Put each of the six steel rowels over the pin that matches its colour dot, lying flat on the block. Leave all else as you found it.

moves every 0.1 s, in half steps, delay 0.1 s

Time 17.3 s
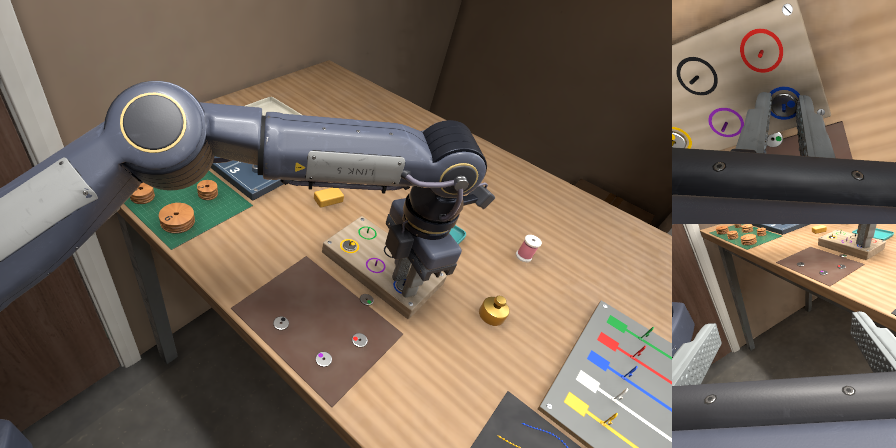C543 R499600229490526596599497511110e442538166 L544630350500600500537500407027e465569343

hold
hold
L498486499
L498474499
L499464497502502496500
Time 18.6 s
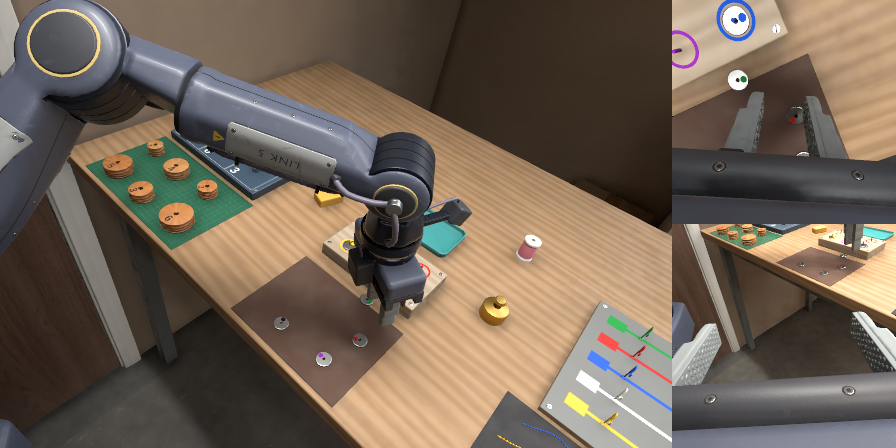C543 R499600229490525596599497511110e442538166 L532625333513599504530500405033e449552346

L489522486500504496500
L497514497
L498506499500500500500
L498502499
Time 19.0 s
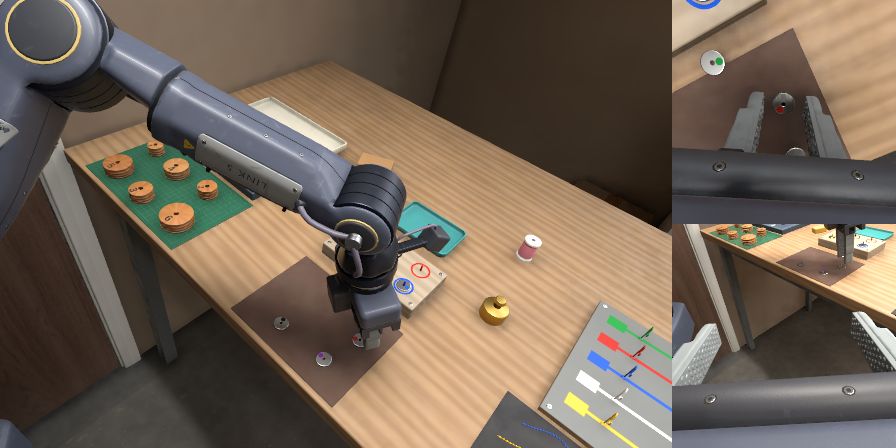C543 R499600229490525596599497511110e442538166 L528631329517599505528500404033e446550347

hold
hold
hold
L498506499
L498516499
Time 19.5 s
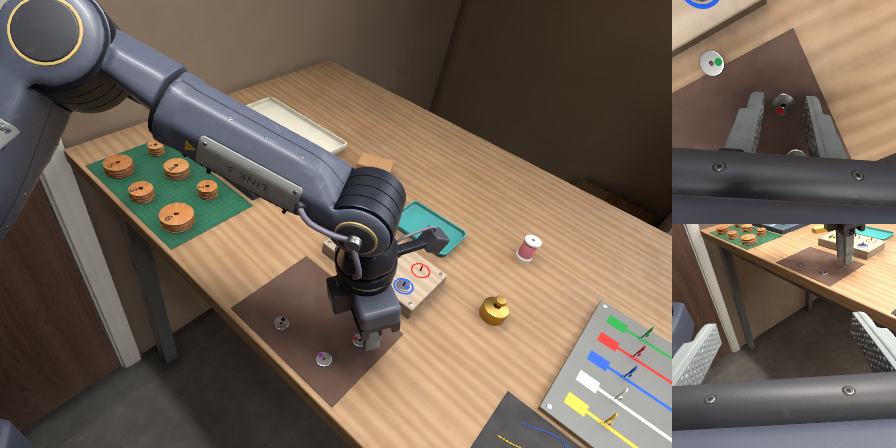C543 R499600229490526596599497511110e442538166 L528631329517599505528500404033e446550347

L498518499
L498514499
hold
hold
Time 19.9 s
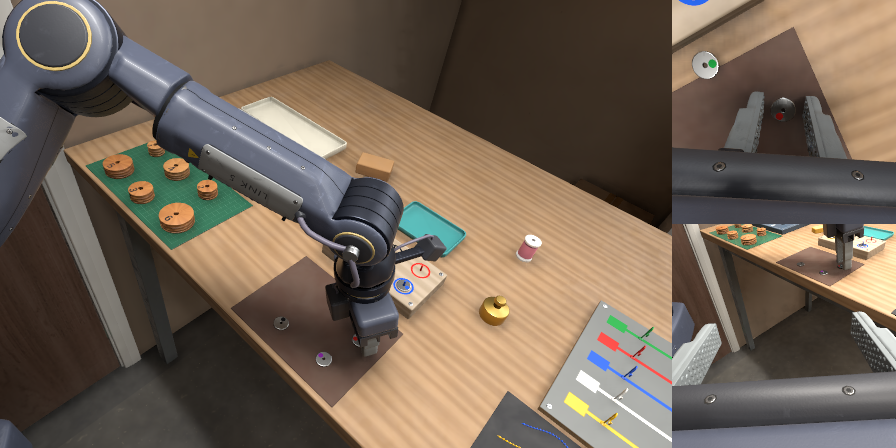C543 R499600229490526596599497511110e442538166 L528635329516599505528500404033e447552347

L500498500501500498480
hold
L498500499500500500500
hold
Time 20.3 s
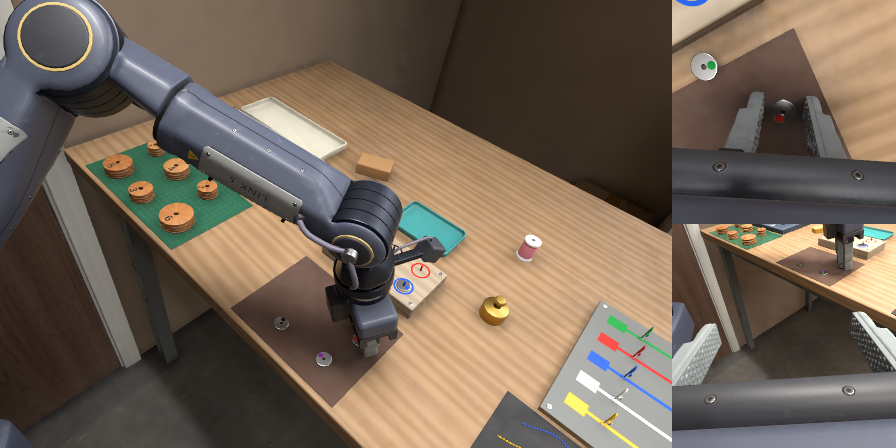C543 R499600229490525596599497511110e442538166 L529635329517598505528500404033e447552347

hold
hold
hold
hold
L498486499
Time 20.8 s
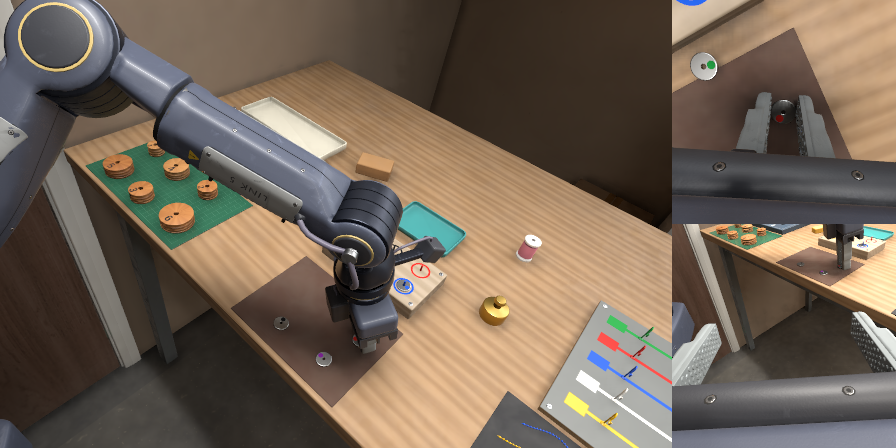C543 R499600229490525596599497511110e442538166 L529635329517598505528500404021e447552347

L501472503
L512462517500496500500
L526458534500494500500
L545462556500492500500
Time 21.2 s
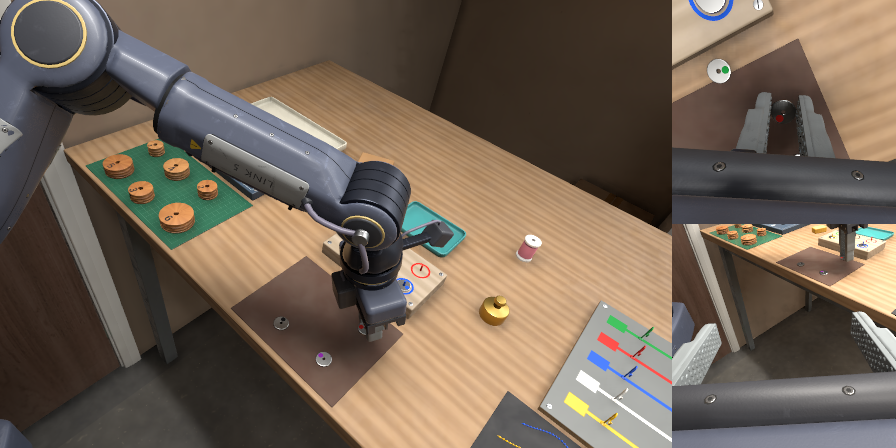C543 R499600229490525596599497511110e442538166 L531629332517598505530500404021e447551347

L556468574500492500500
L562476581500492500500
L563482579501492498500
L556492570503492499500
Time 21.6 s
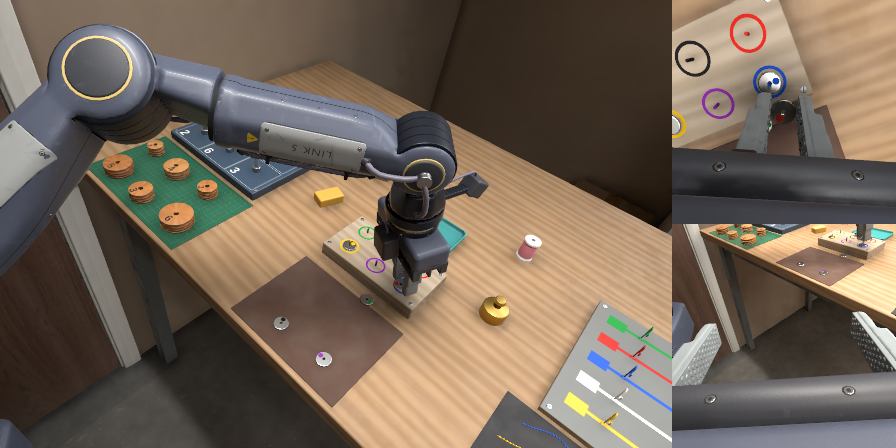C543 R499600229490526596599497511110e442538166 L544623348516599505535499406021e455558346

L542500557503492499500
L527508537503494499500
L513512519503496499500
L504508506
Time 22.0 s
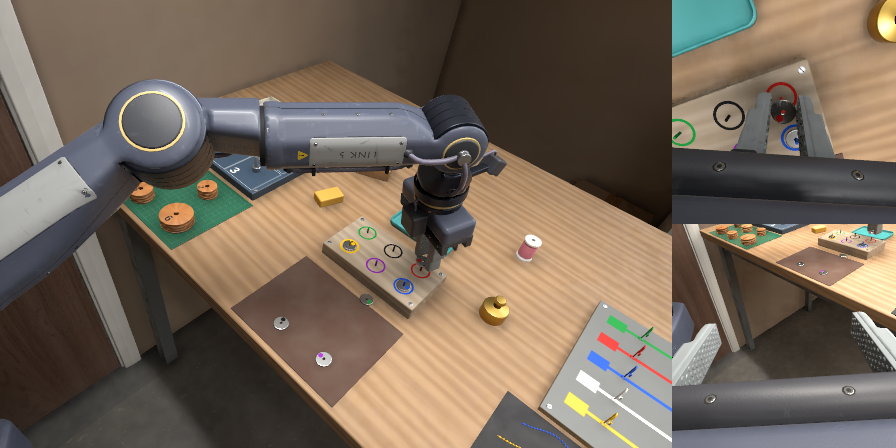C543 R499600229490526596599497511110e442538166 L552624359515599507540500408021e465568343

L500504500
L498502499
hold
hold
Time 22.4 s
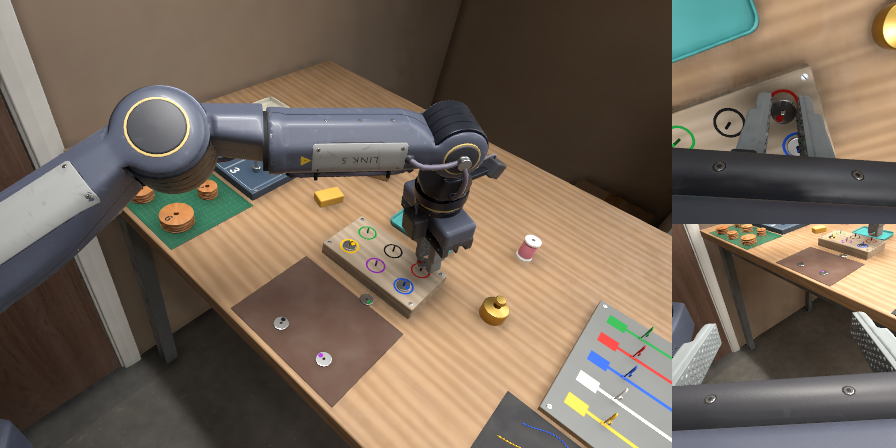C543 R499600229490526596599497511110e442538166 L553625359516598508540501408021e466570342

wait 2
L497500497
L496502498
L498504499
L498506499
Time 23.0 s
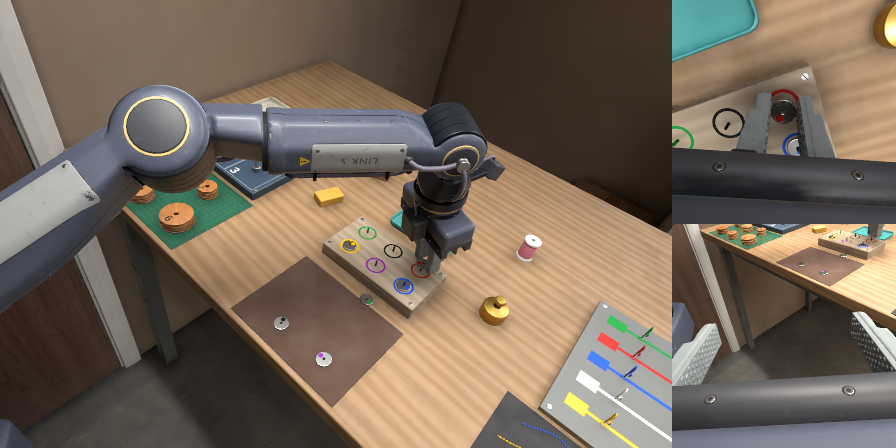C543 R499600229490526596599497511110e442538166 L553626359516598508540501408021e466570343

L498508499
L498508499
L496508498
L496508498
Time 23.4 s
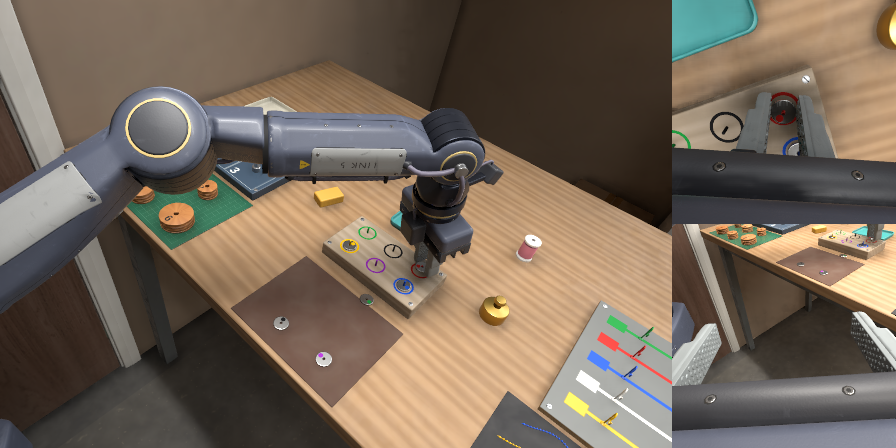C543 R499600229490526596599497511110e442538166 L553628359516598507540501408021e466571343

L498504499
L498500499498500499512
hold
hold
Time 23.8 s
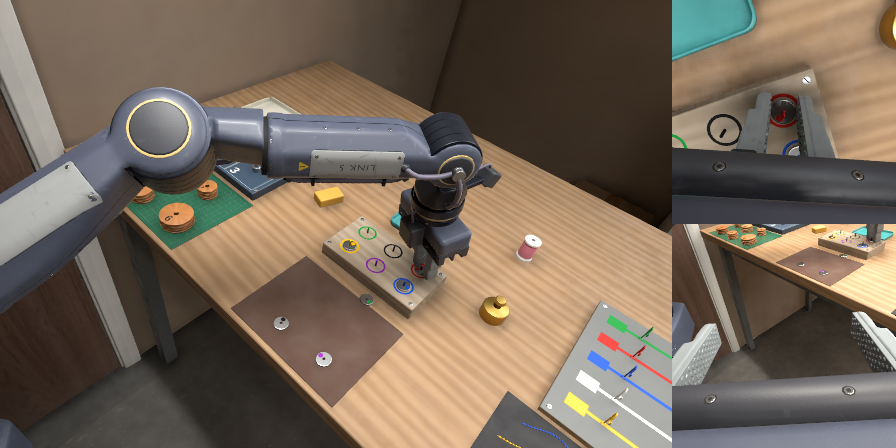C543 R499600229490526596599497511110e442538166 L553629359516598507540500408021e466571344

hold
hold
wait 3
L498486499
L496474498
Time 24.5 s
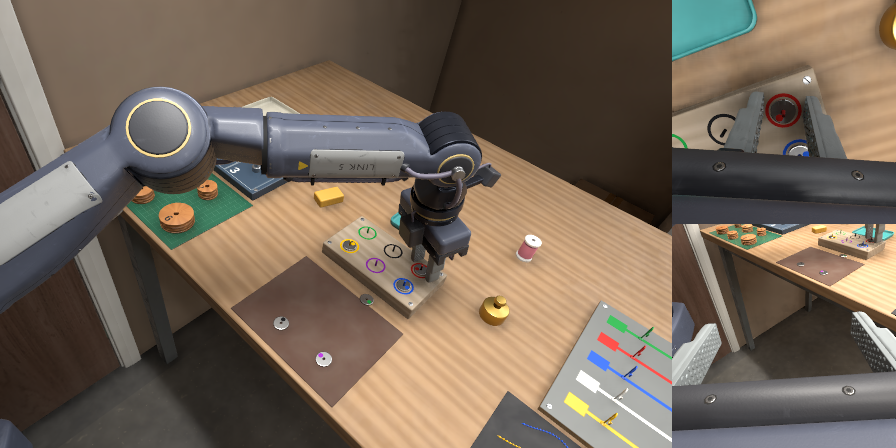C543 R499600229490526596599497511110e442538166 L553629359516598507540500408033e466571344

L497464497499502502500
L493460492500504504500
L475472473499506506500
L453488453498506505500
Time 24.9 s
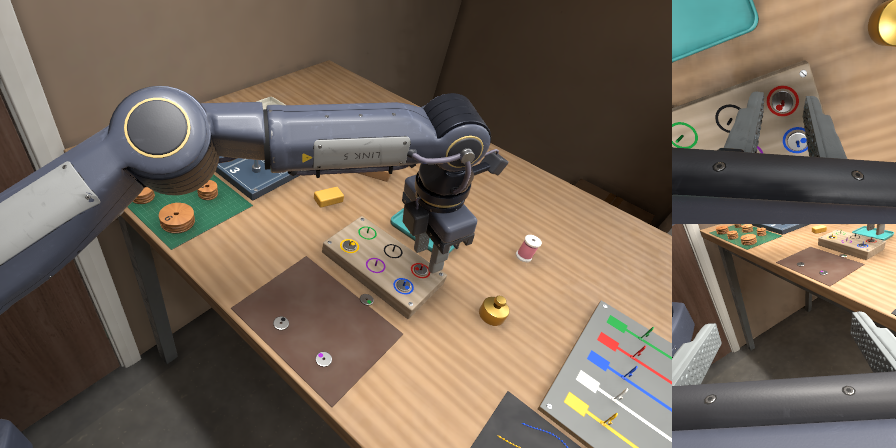C543 R499600229490526596599497511110e442538166 L552623359514599506539500408033e467569342

L435498435498506505500
L423504423497508507500
L418508419497508507500
L420510420497508507500
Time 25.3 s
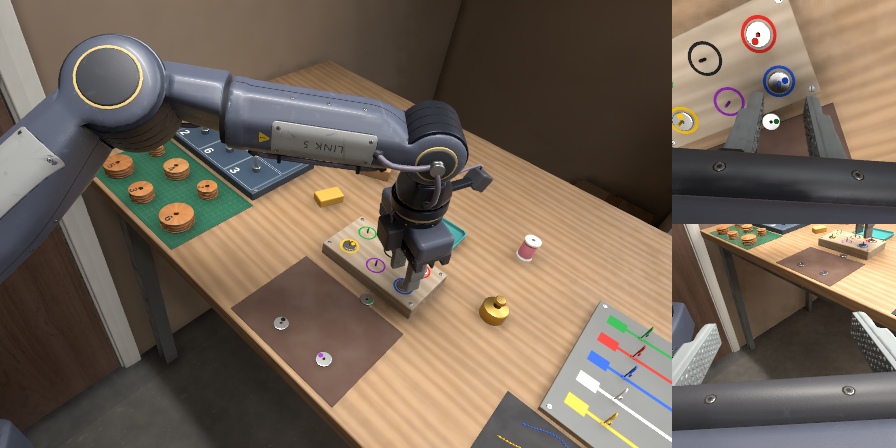C543 R499600229490525596599497511110e442538166 L539622346510599504534501406033e455558346

L422514421496508509500
L425516422496506509500
L436518433497506507500e478484501
L448520446497508507500
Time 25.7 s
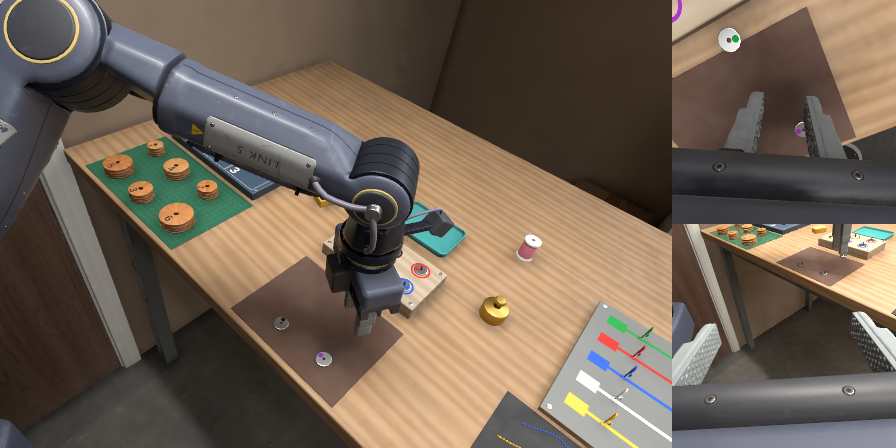C543 R499600229490525596599497511110e442538166 L522625329504600502528501404033e445549346

L467522467498506505500
L483520484498504504500
L492514494
L497508497
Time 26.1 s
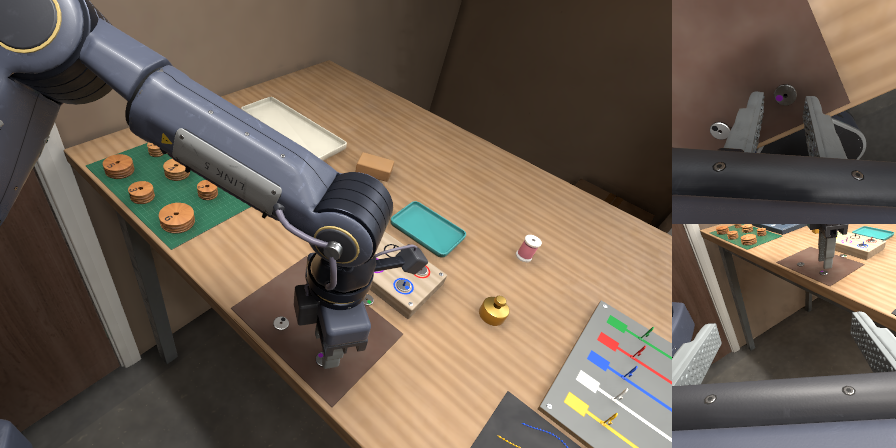C543 R499600229490525596599497511110e442538166 L515630321501600501524500403033e444548346

hold
hold
hold
L498508499
